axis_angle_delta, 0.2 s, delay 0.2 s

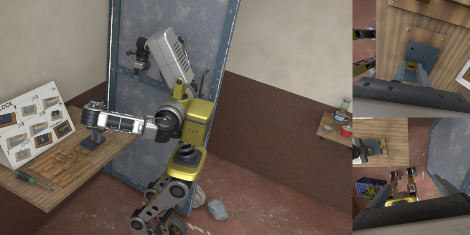R 304 -181 1152, 0 0 -100, 0 -100 0, 110. L 436 55 872, 0 0 -100, 98 -20 0, 28. Base. Camera -237 1425 2005, 16 -83 -53, -95 -27 14

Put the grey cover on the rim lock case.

right position: 0.0 0.0 0.0
left position: 0.0 0.0 -0.3; rotation: -0.68 -0.70 -0.22 0.1; gripper: 0.0
